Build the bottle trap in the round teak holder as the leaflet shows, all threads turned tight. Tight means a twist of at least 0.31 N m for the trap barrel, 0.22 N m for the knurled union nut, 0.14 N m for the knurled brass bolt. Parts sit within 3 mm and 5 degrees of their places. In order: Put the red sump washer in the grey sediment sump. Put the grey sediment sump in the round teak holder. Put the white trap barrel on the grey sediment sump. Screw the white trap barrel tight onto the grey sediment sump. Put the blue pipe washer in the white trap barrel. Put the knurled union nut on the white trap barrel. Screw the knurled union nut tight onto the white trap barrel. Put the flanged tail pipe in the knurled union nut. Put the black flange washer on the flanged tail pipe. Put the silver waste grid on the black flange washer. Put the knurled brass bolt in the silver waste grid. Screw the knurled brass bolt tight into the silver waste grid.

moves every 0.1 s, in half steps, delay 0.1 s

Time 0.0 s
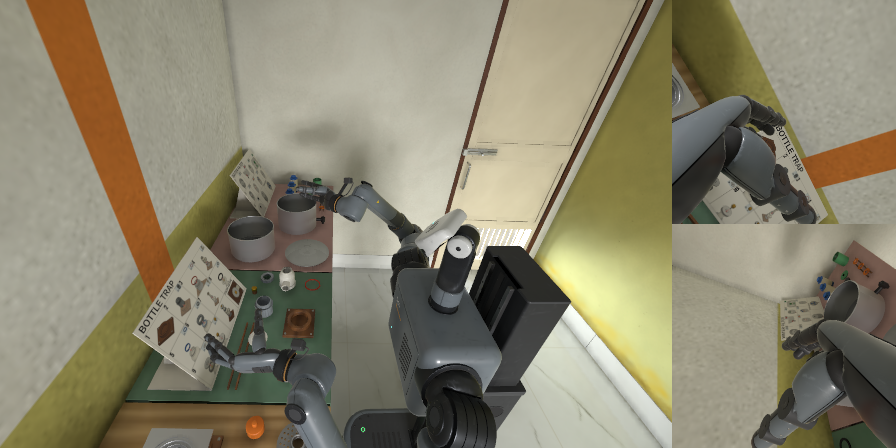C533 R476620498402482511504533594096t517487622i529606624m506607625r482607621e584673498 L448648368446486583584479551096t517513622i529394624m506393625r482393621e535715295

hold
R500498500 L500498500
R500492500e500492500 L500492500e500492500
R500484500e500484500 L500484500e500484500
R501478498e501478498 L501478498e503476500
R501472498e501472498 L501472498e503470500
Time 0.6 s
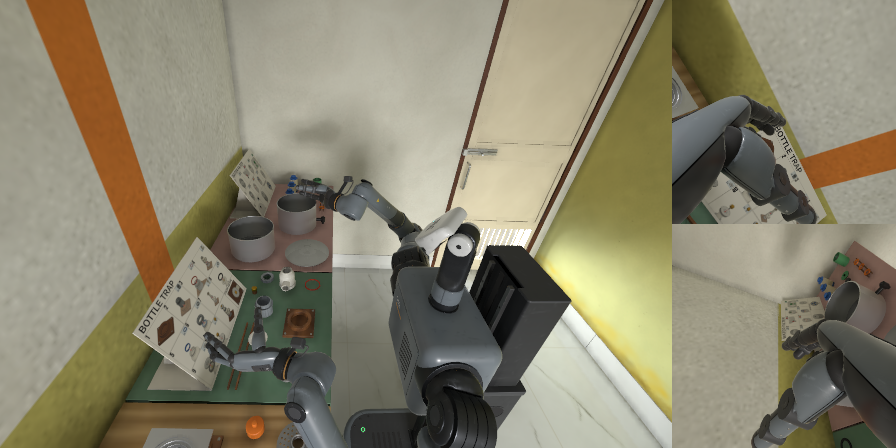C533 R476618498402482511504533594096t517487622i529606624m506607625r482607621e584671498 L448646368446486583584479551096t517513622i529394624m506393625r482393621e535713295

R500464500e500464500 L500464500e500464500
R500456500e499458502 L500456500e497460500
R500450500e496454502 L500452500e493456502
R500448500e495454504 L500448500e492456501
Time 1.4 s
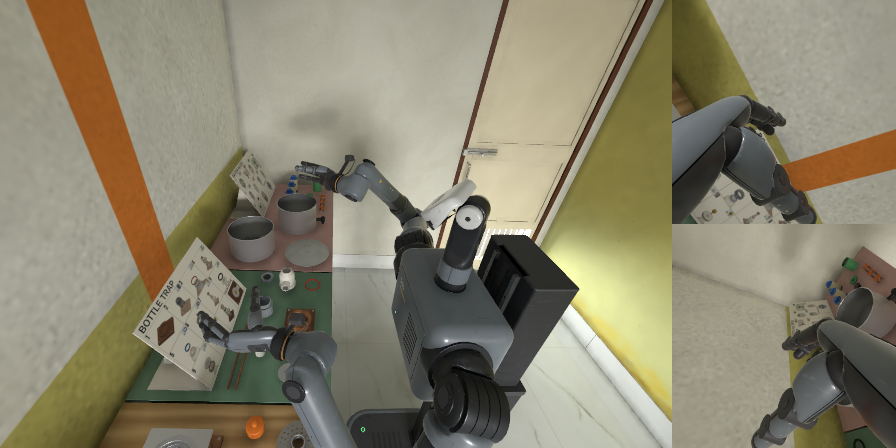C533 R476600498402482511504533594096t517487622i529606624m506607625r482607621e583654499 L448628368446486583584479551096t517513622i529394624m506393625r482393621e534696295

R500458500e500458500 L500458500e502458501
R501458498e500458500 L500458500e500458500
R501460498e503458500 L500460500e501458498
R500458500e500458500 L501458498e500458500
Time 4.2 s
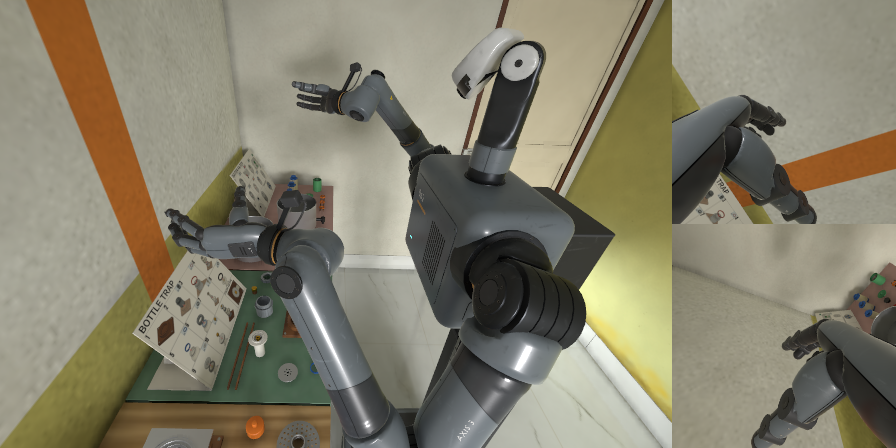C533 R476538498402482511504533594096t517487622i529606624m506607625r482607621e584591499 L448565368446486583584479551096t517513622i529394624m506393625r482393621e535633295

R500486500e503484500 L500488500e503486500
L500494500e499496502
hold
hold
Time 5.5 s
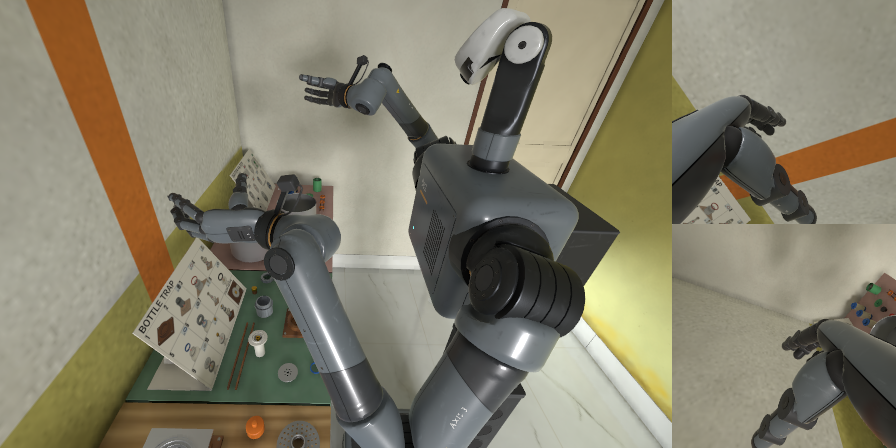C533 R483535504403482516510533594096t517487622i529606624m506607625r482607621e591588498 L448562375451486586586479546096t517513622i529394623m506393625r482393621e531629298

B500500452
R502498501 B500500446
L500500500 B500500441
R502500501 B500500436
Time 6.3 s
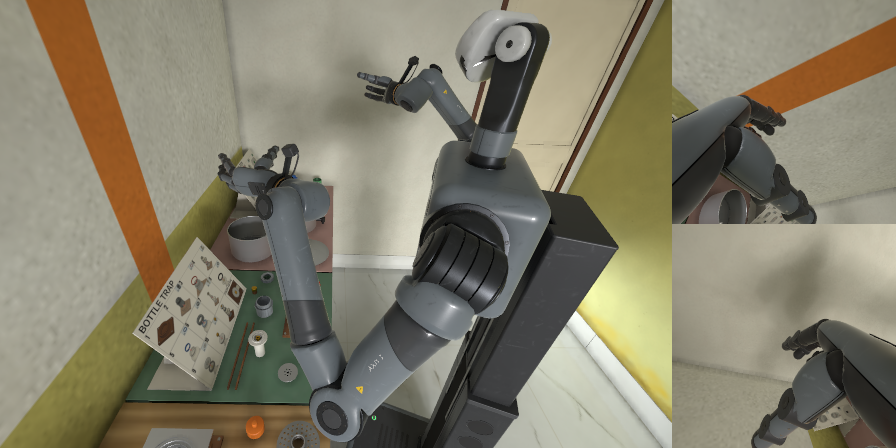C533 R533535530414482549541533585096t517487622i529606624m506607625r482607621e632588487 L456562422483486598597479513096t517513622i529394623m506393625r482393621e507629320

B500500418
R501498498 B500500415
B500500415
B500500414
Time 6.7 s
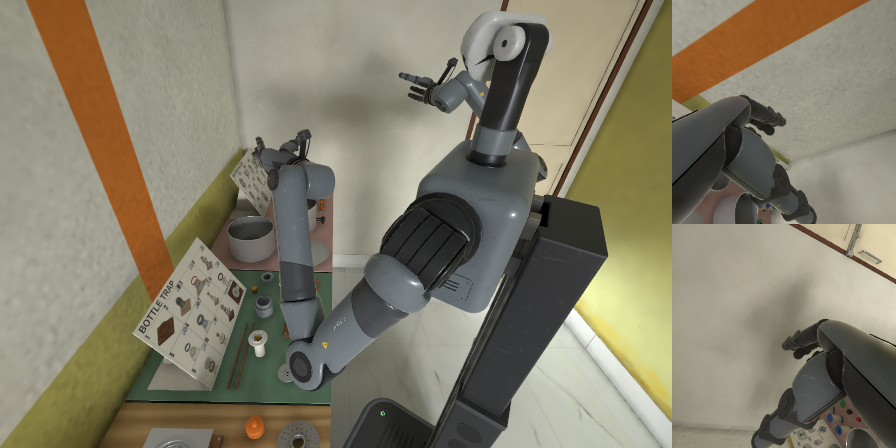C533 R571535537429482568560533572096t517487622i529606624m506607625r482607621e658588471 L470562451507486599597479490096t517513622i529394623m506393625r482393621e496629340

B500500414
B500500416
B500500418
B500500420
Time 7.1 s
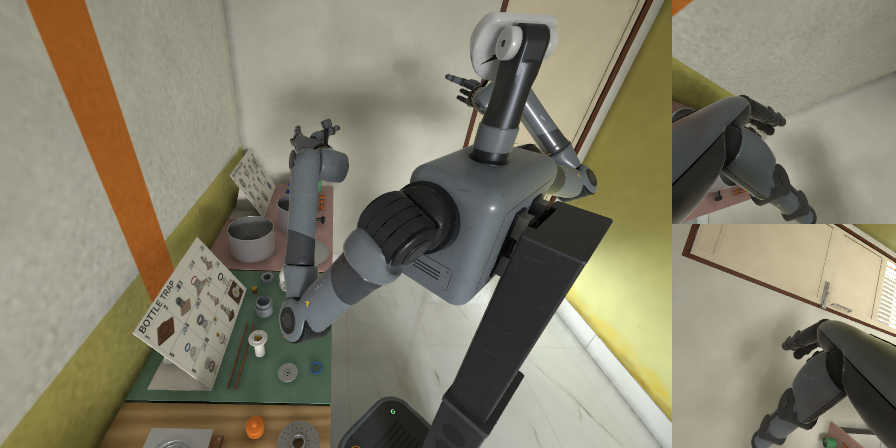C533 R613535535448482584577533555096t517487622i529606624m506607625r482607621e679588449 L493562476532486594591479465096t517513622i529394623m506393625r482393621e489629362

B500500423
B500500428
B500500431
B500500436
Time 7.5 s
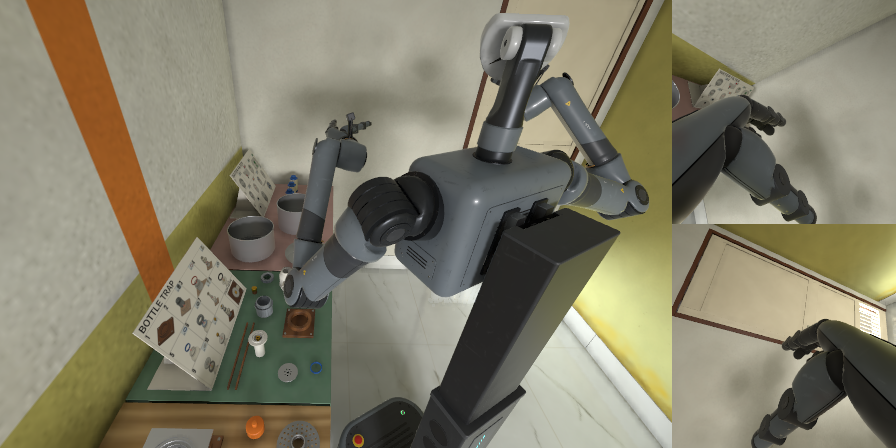C533 R648535523469482593587533536096t517487622i529606623m506607625r482607621e693588424 L518562494553486584581479445096t517513622i529394623m506393625r482393621e488629384

B500500442
R497500500 B500500448
B500500454
B500500460
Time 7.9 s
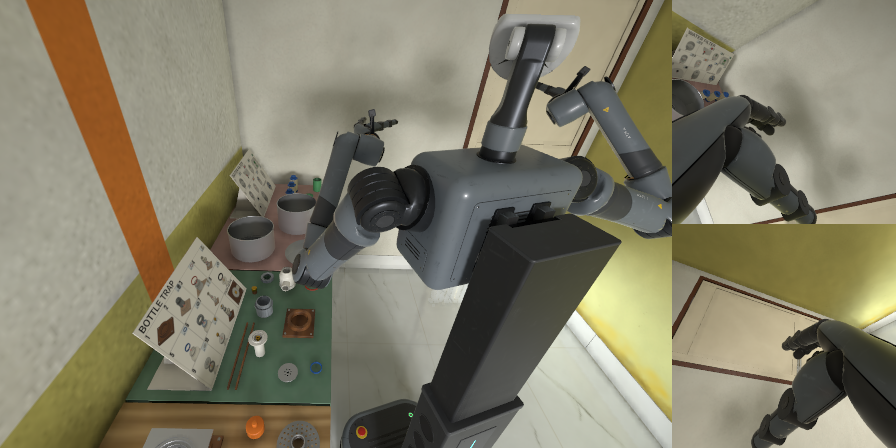C533 R673535509486482597592533520096t517487622i529606623m506607625r482607621e700588404 L541562503567486573570479432096t517513622i529394623m506393625r482393621e491629401

L497500500 B500500466
B500500474
R497500500 B500500481
B500500488
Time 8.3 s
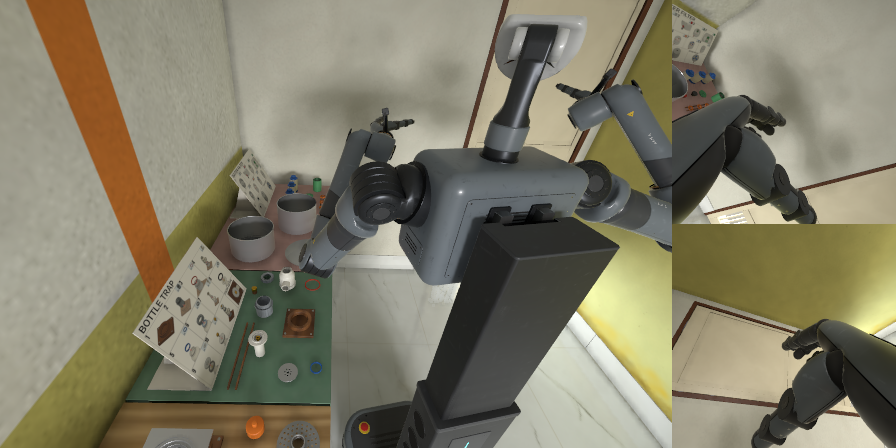C533 R687535499496482598594533510096t517487622i529606623m506607625r482607621e702588391 L554562507574486565562479425096t517513622i529394623m506393625r482393621e494629410

R496498502 L496500499
B506500499
B517500501
B529500501
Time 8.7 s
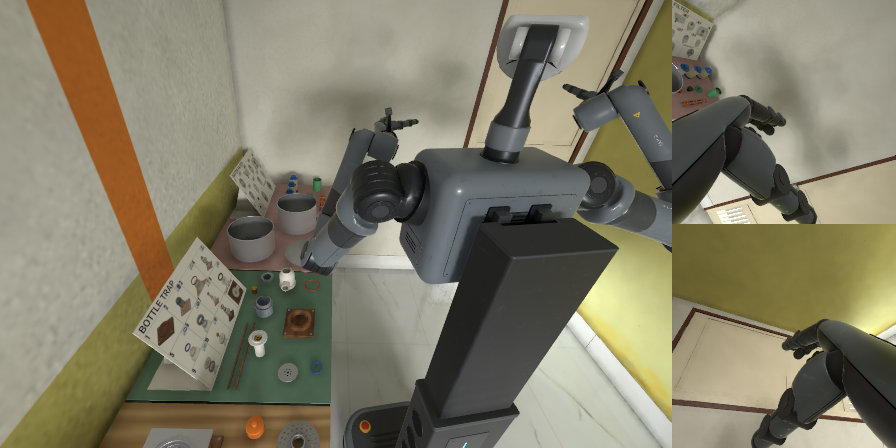C533 R689534497498482598594533508096t517487622i529606623m506607625r482607621e703587390 L557562508576485564561479423096t517513622i529394623m506393625r482393621e495629413

B540500501
B549500500
B557500500
B562500500
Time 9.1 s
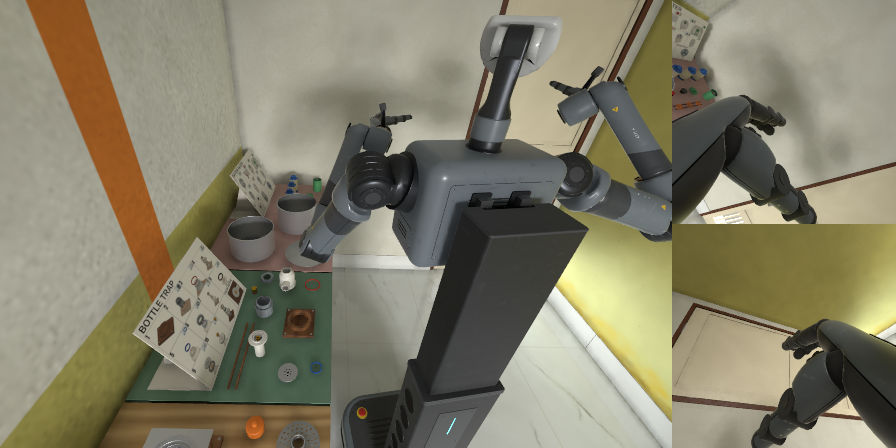C533 R686534513498482598594533508096t517487622i529606623m506607625r482607621e700587406 L554562524576486564561479423096t517513622i529394623m506393625r482393621e492629428

B564500500
B564500500
B563500500
B558500500
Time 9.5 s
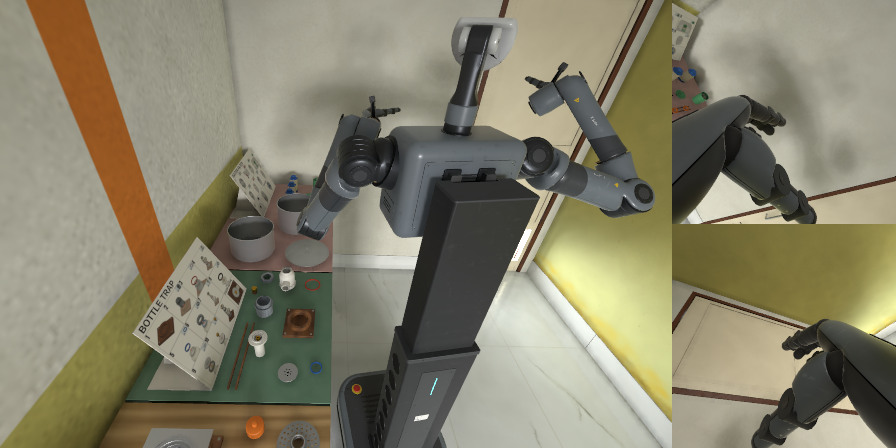C533 R682535540498482598594533508096t517487622i529606623m506607625r482607621e696587433 L549562551576486564561479423096t517513622i529394623m506393625r482393621e488629456

B552500500
B543500500
B533500500
B522500500
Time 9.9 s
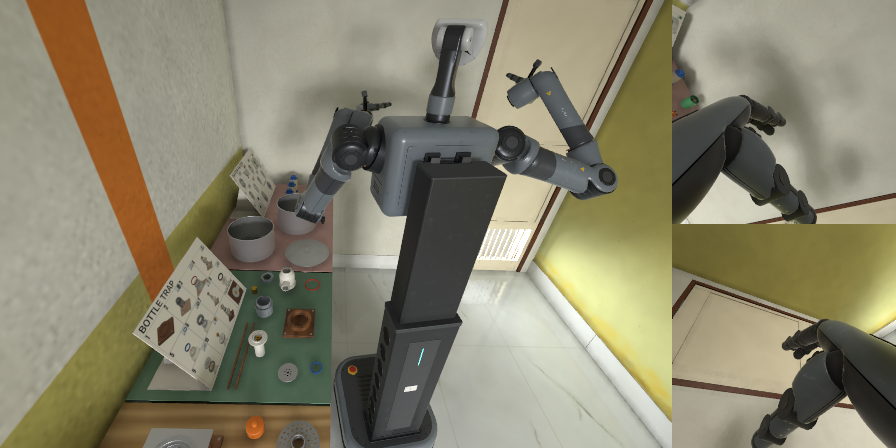C533 R678535565498482598594533508096t517487622i529606623m506607625r482607621e692587455 L545563575576486564561479423096t517513622i529394623m506393625r482393621e484629478

hold
B501500503
B499500508
B500500516
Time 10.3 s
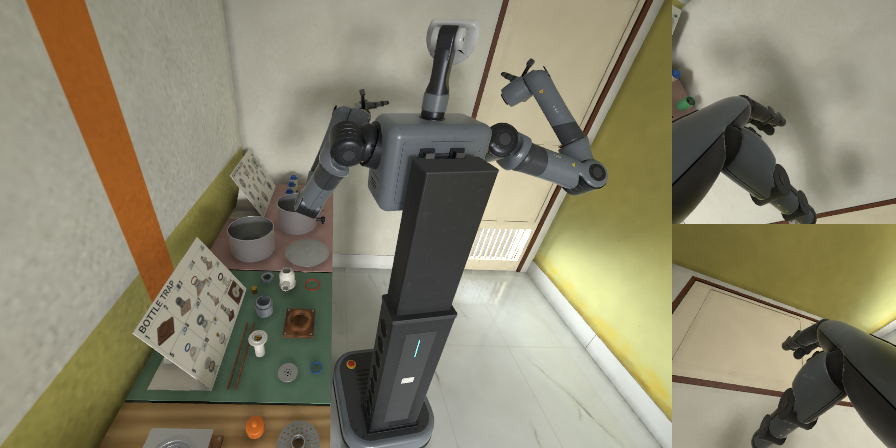C533 R677535570498482598594533508096t517487622i529606623m506607625r482607621e691587461 L544562580576486564561479423096t517513622i529394623m506393625r482393621e483629483

B500500523
R496502509 B500500529
B500500534
R497500500 L497500498 B500500539
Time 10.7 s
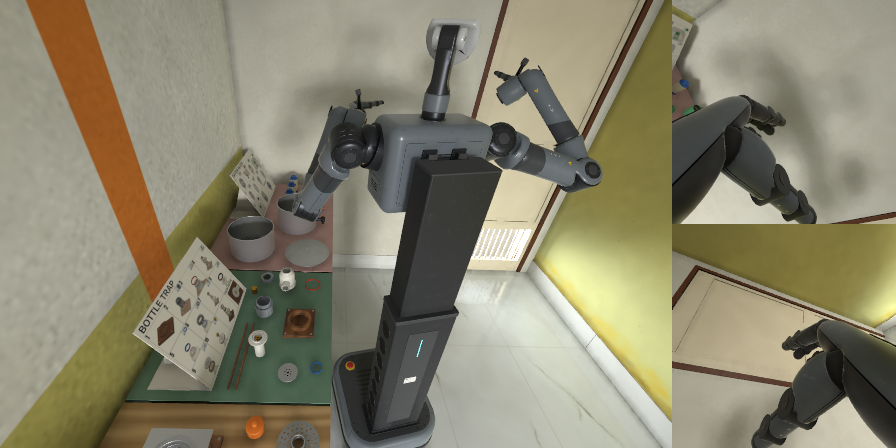C533 R670535575492482598593533514096t517487622i529606623m506607625r482607621e690587468 L537562578571486569565479427096t517513622i529394623m506393625r482393621e481629478

B500500545
B500500551
B500500555
B500500560
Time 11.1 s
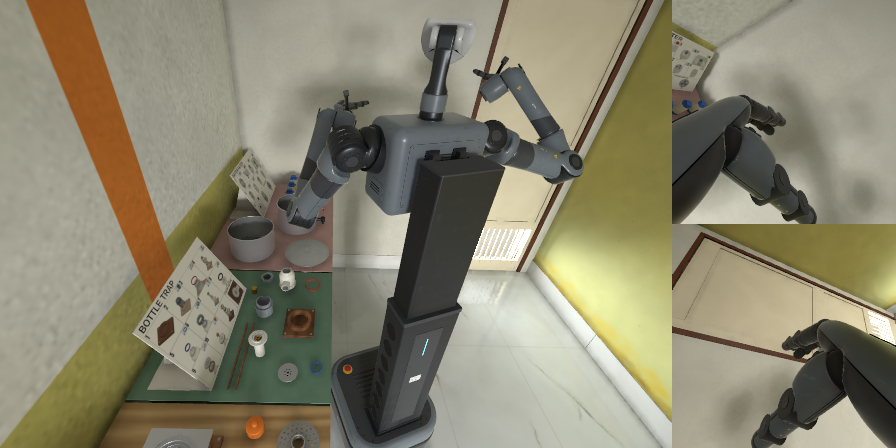C533 R652535587479482596591533526096t517487622i529606623m506607625r482607621e686587484 L520562571562485577574479437096t517513622i529394623m506393625r482393621e478629466

B500500565
R497498500 B500500569
L498498496 B500500573
B500500576
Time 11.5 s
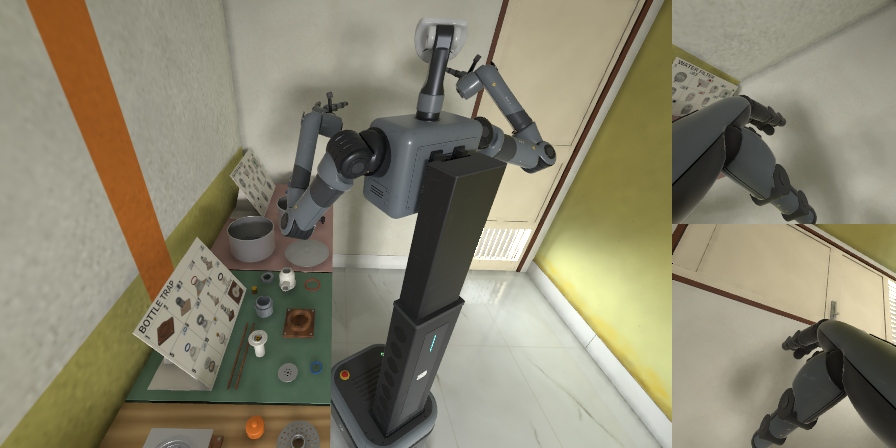C533 R624535601461482590584533543096t517487622i529606623m506607625r482607621e677587506 L497562560546486588585479452096t517513622i529394623m506393625r482393621e476629448

B500500579
B500500582
B500500584
R498500499 B500500584
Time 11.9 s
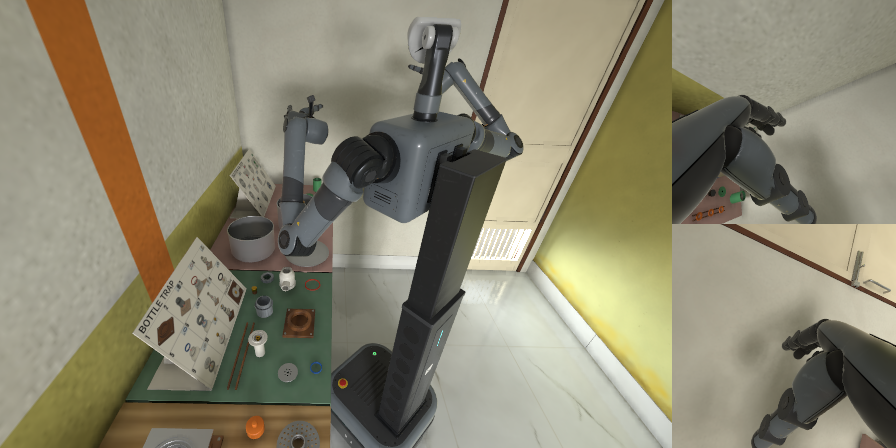C533 R586535609441482579572533561096t517487622i529606623m506607625r482607621e661587530 L473562540524486596594479473096t517513622i529394623m506393625r482393621e479629426

B500500586
B500500587
B500500587
B500500587
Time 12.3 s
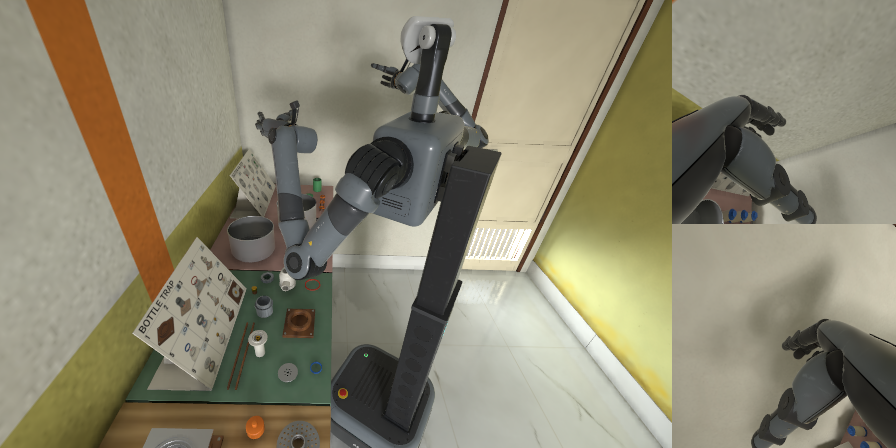C533 R545535608423482562554533577096t517487622i529606623m506607625r482607621e637587550 L453562512499486599598479498096t517513622i529394623m506393625r482393621e487629404

B500500585
B500500584
B500500581
B500500579
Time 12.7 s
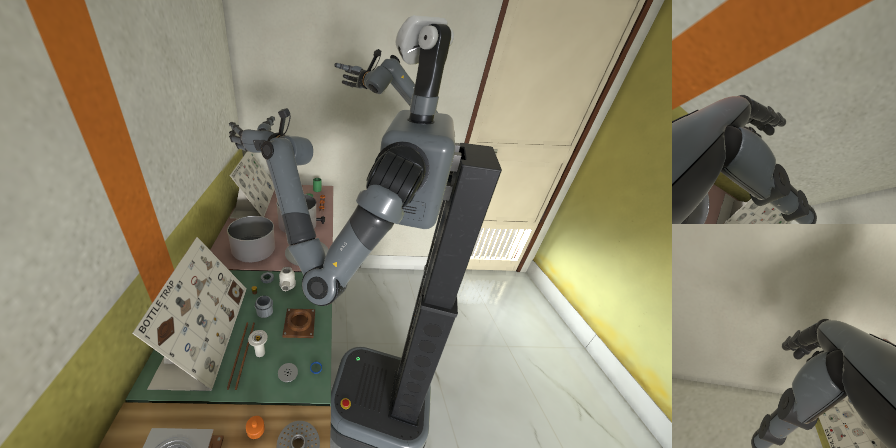C533 R505535596410482540533533588096t517487622i529606623m506607625r482607621e609587564 L440562480474486596595479523096t517513622i529394623m506393625r482393621e501629384

B500500577
B500500573
L500500500 B500500568
B500500564
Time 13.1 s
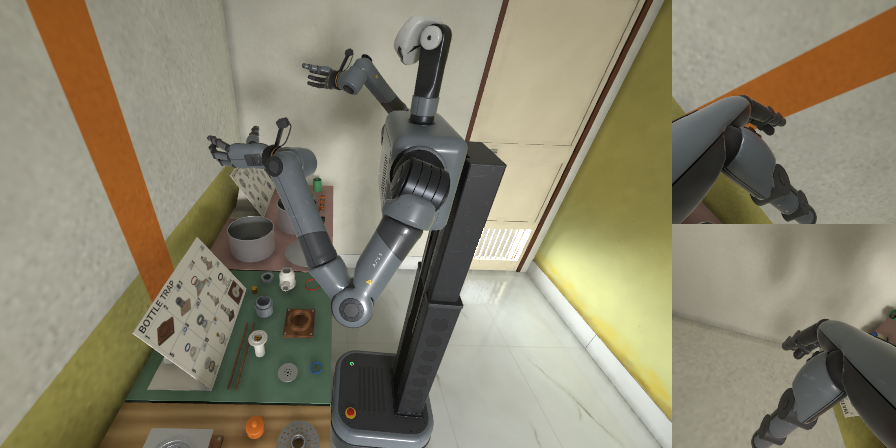C533 R473535578403482519512533594096t517487622i529606623m506607625r482607621e582587570 L436562450453486587587479544096t517513622i529394623m506393625r482393621e518629370

B500500561
R502500501 B500500555
B500500549
R503500502 B500500544
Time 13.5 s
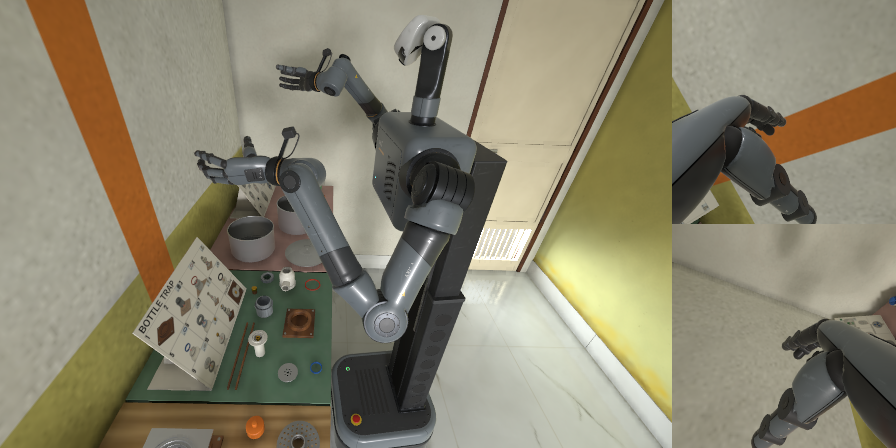C533 R451535558402482501494533594096t517487622i529606623m506607625r482607621e559587570 L438562426438486577578479559096t517513622i529394623m506393625r482393621e533629362

L500500503 B500500539
B500500532
B500500526
R502500501 B500500520
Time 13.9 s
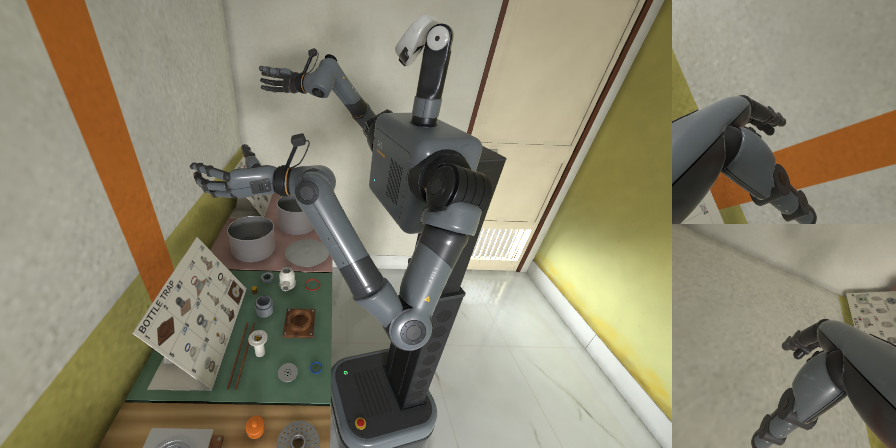C533 R439535543402482489483533593096t517487622i529606623m506607625r482607621e545587568 L442562410429486569570479568096t517513622i529394623m506393625r482393621e543629358

B500500514
R502500504 L500498503 B500500508
hold
hold
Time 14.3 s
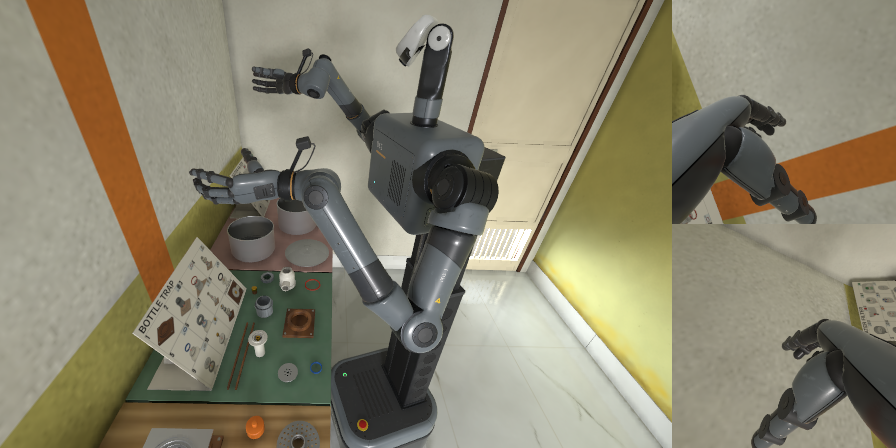C533 R435535537403482484479533592096t517487622i529606623m506607625r482607621e540587566 L444562404426486566567479571096t517513622i529394623m506393625r482393621e547629357

R500500500
hold
hold
hold
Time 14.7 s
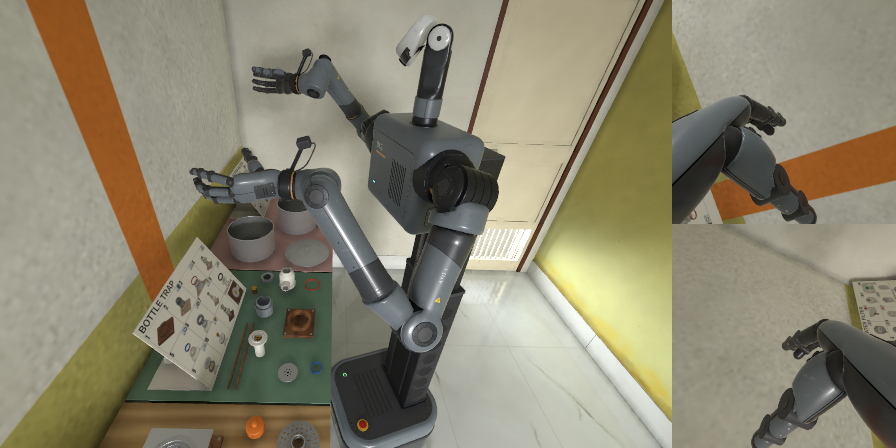C533 R435535537403482484479533592096t517487622i529606623m506607625r482607621e540587566 L444562405426486566567479571096t517513622i529394623m506393625r482393621e547629357

Rr500499500
Rr502482501
Rr504452490
Rr505438462
Rr503456450
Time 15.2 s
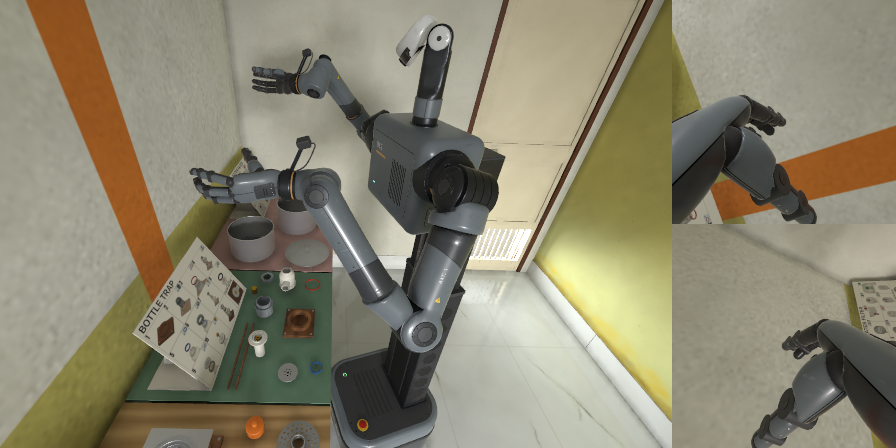C533 R435535537403482484479533592096t517487622i529606623m506607625r484585621e540587566 L444562405426486566567479571096t517513622i529394623m506393625r482393621e547629357

Rr501482462
Rr500497480
Rr500500492
Rr500500495
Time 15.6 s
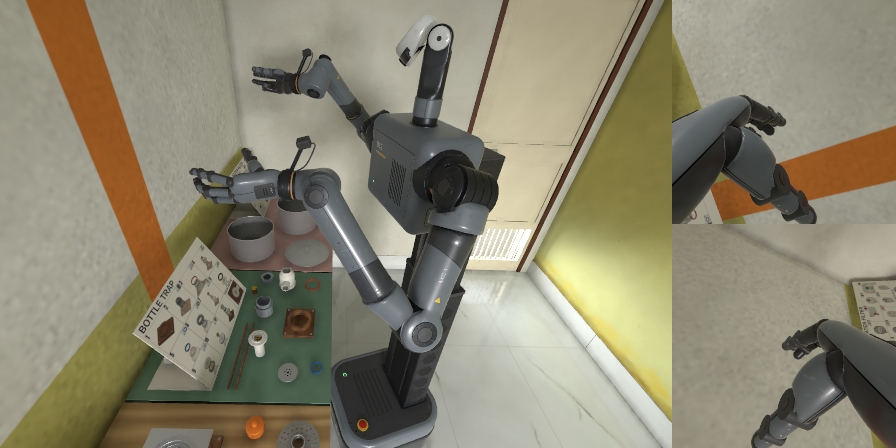C533 R435535537403482484479533592096t517487622i529606623m506607625r487540572e540587566 L444562405426486566567479571096t517513622i529394623m506393625r482393621e547629357

R498502496
R494510491501496496500
R489522484499492492500
R485534476498488486500
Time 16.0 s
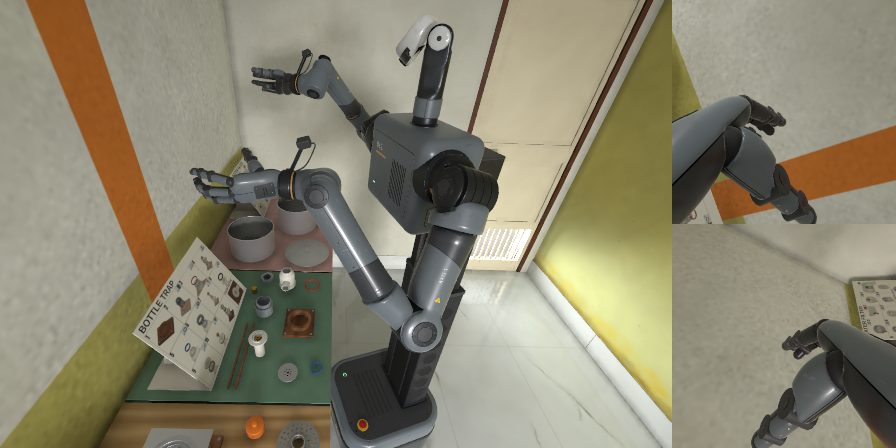C533 R435536536403483483478533592096t517487622i529606623m506607625r487540567e540587567 L444562405426486566567479571096t517513622i529394623m506393625r482393621e547629357

R481548466497482480500
R481560456495478476500
R481570448493474472500
R484580441491470468500
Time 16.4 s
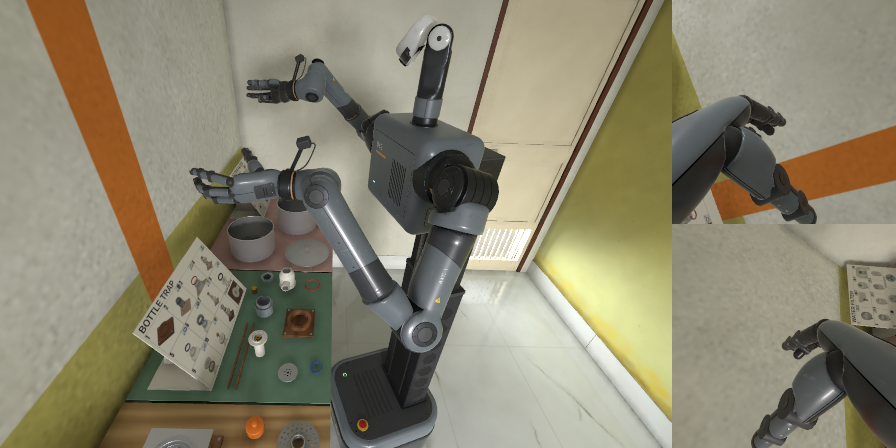C533 R431546529404495471472539588096t517487622i529606623m506607625r487540567e539587567 L444562405426486566567479571096t517513622i529394623m506393625r482393621e547629357

R490588433491468466500
R498594426488464463500
R507598420483460460500
R518598416480460457500
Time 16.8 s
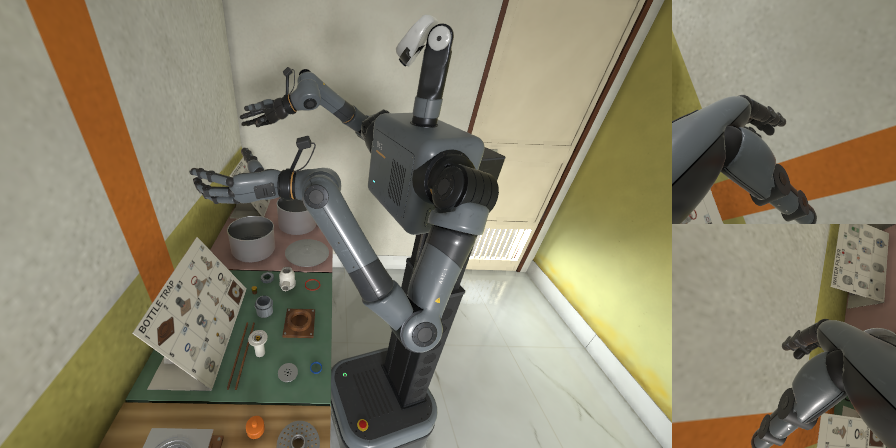C533 R428566514415515449464554576096t517487622i529606623m506607625r487540567e538586567 L444562405426486566567479571096t517513622i529394623m506393625r482393621e547629357

R527598413475458456500e496492502
R536592412471458456500e496492502
R544584418465462454500e496494502
R549574424459466454500e497496500
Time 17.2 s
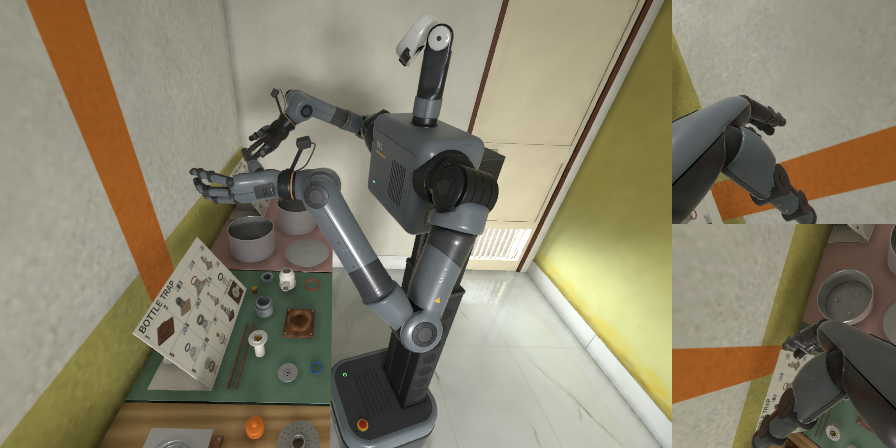C533 R434587494442526423465578552096t517487622i529606623m506607625r487540567e537585567 L444562405426486566567479571096t517513622i529394623m506393625r482393621e547629357

R549566432455470454500e494492501
R544556438452476454500e493492502
R539552444452484454500e490488503
R533554450450494453500e486480502
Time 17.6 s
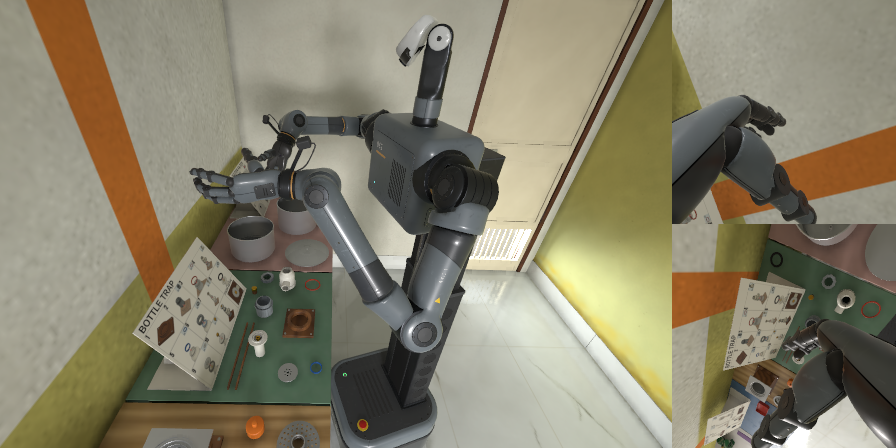C533 R445601478467512406488598517096t517487622i529606623m506607625r487540567e536583567 L444562405426486566567479571096t517513622i529394623m506393625r482393621e547629357

R524560455456506452500e480474503
R516572462465516454500e470464503
R512582471476526452500e462456501
R502590487485538449500e458454499
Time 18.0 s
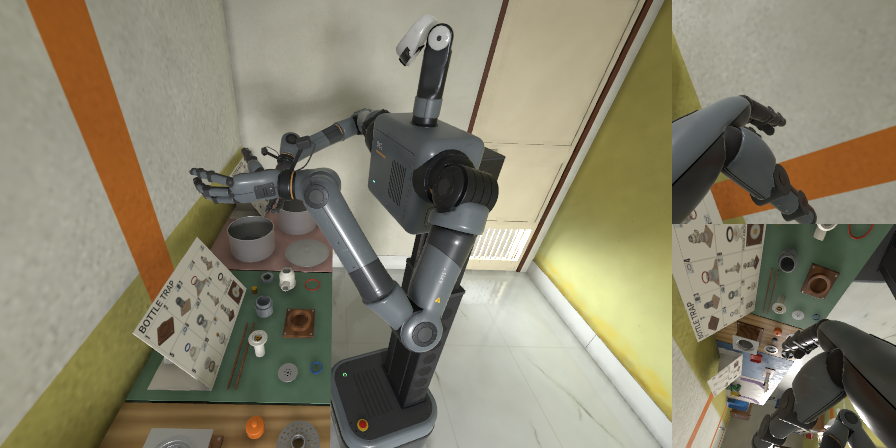C533 R450614467466492406522596484096t517487622i529606623m506607625r487540567e531578568 L444562405426486566567479571096t517513622i529394623m506393625r482393621e547629357

R489590504492550447500e458460496
R476584525493558445500e466472495
R467576540490562443500e474486495
R464572548489562444500e478498496
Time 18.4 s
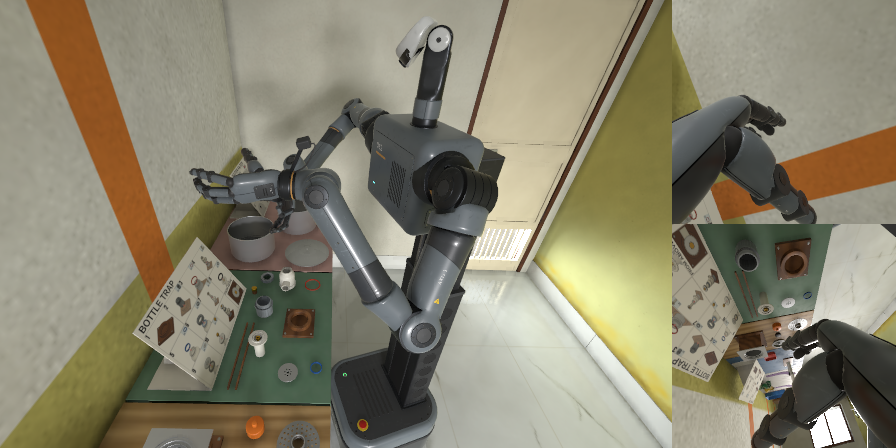C533 R447633468435503424548580462096t517487622i529606623m506607625r487540567e523570568 L444562404426486566567479571096t517513622i529394623m506393625r482393621e547630357

R468572549489560444500e485510496
R478574546489558444500e488516496
R488576543489554447500e488514496
R502580537491550446500e482514494
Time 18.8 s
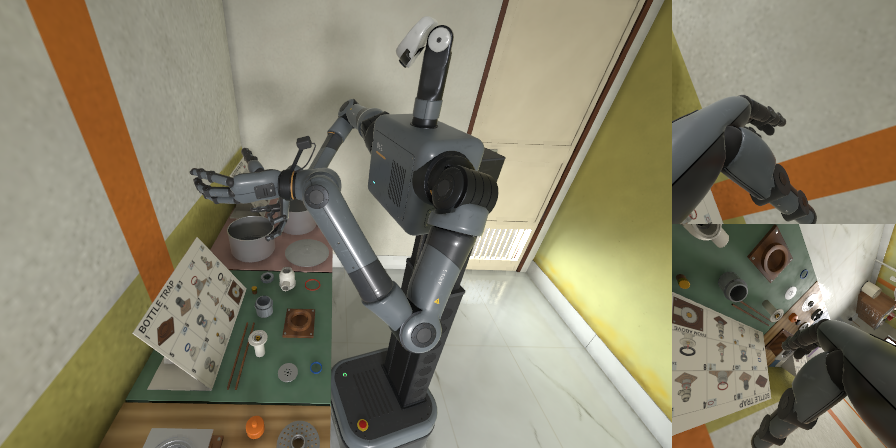C533 R439650480415530457552553433096t517487622i529606623m506607625r487540567e520572567 L444562405426486566567479571096t517513622i529394623m506393625r482393621e547629357

R518584533492546444500e485516494
R530582530492544444500e485514494
R541578526495540446500e489516494
R551572518497534448500e489514494
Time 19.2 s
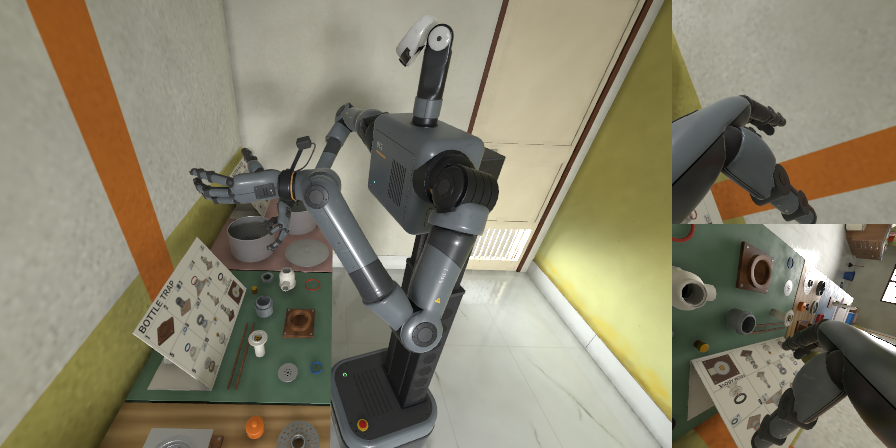C533 R443669488423562483541527413096t517487622i529606623m506607625r487540567e516576566 L444562405426486566567479571096t517513622i529394623m506393625r482393621e547629357

R560566513497530448500
R561558508497530450500 L501500498
R562550504498526453500
R564544501498522456500e491510496 L500500500
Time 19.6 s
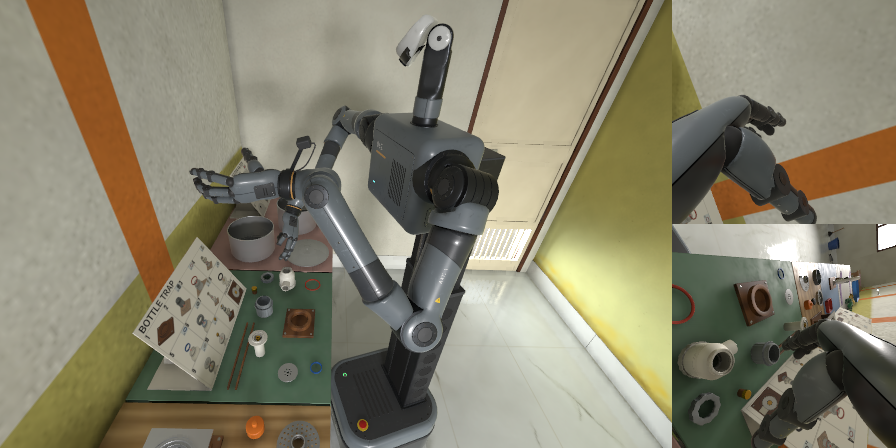C533 R456685492449586496526511404096t517487622i529606623m506607625r487540567e514578564 L444562405426486566567479571096t517513622i529394623m506393625r482393621e547629357

R560534500498520459500e491508496
R560528497499516462500
R554520495500514467500
R548516493499512472500
